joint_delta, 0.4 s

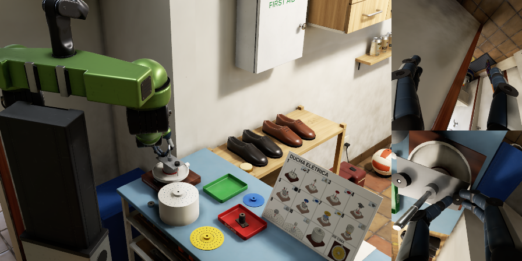R joints -27 46 41 -35 -107 -64, 643 1 1001, 0 -1 -100, 6 100 -1, 13, tips 0 -16 144, 12 13 145, -12 16 146. L joints 41 36 77 -30 -114 -46, 531 686 1112, 33 34 -88, -94 6 -33, 126, tips 0 75 145, 12 -74 147, -12 -74 147. Torso joints 772. Base. Camera -994 -764 2129, 82 30 -49, 34 -94 -2

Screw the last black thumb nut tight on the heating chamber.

R501504494502500505510t500494500i500506500m500506500 L500500499500500500500 B500500500
